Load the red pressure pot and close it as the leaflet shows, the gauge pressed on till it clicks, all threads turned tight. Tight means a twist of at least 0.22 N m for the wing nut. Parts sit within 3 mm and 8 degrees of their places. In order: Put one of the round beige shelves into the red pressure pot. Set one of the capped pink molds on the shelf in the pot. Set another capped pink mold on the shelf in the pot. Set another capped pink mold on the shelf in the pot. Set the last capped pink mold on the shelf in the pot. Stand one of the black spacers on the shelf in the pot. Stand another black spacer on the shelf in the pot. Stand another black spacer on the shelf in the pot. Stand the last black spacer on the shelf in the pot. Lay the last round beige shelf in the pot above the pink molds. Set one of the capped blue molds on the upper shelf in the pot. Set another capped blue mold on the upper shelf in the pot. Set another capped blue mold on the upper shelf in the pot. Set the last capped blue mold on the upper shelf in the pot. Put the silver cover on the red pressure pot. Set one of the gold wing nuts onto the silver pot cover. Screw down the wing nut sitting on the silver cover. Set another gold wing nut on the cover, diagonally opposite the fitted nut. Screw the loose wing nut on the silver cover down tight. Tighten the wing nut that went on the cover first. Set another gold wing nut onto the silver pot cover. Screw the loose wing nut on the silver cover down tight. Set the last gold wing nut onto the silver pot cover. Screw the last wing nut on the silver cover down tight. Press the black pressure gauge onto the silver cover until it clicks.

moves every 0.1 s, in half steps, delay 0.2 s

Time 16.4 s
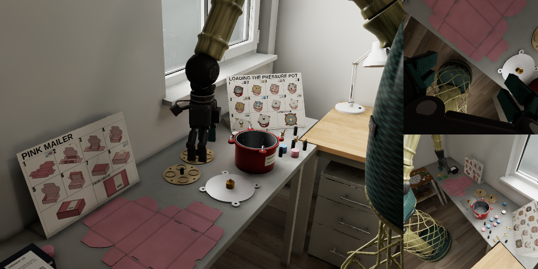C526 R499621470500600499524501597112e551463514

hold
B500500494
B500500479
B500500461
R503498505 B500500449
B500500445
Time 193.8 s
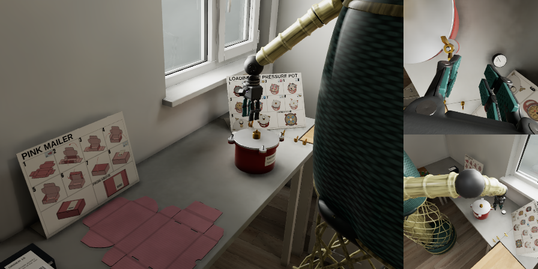C526 R556662632499600499456500590046e641525597

R514498461500488500500e510488498
R509500457500488500500e507490498
R488500465500488500500
R466498475499490499500
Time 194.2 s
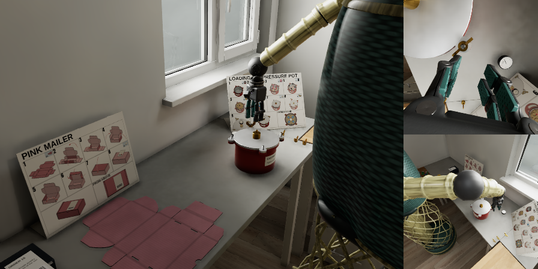C526 R560662627500600499448500586045e645523596

R465498485499492499500
hold
hold
hold
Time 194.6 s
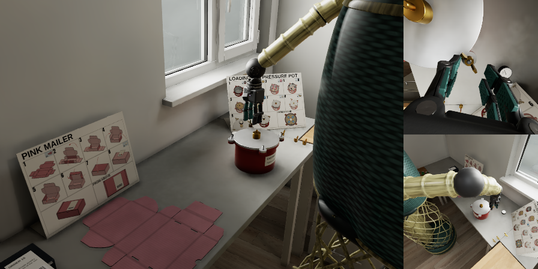C526 R556662622500600499442501581046e641522596

hold
hold
R497500500
R497500500
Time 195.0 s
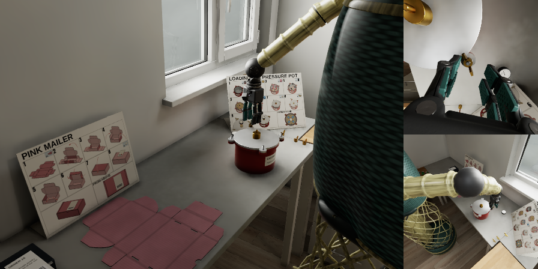C526 R555662622500600499442501581046e641523596

hold
R500502500
R499500499
R499500499
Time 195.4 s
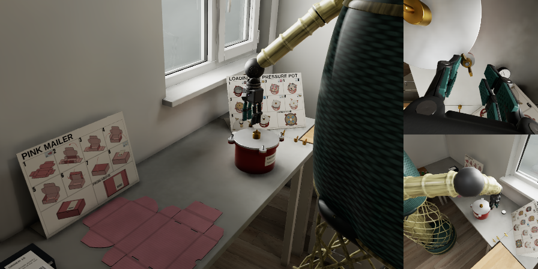C526 R555662622500600499442501581046e641523596

R487498488500498500500
R457498464500494500500
R438498452500490500500e452496494
R450500469500490500500e467506497
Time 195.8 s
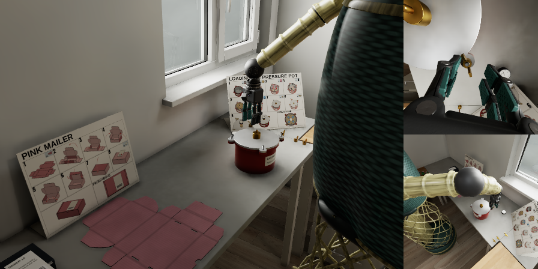C526 R554662621500600499441501581046e640523596

R471500493500490500500e482510500
R478498512500490500500e486512501
R474498525500488500500e485518502
R473500533500488500500
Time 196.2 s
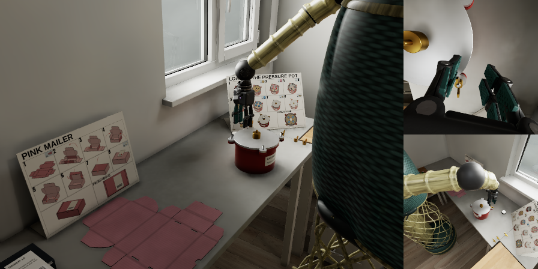C526 R544662615501600499435501576046e632523595

R485500532501488501500
R513500528501488501500
R537498533501488501500
R551498551500488500500e546516509
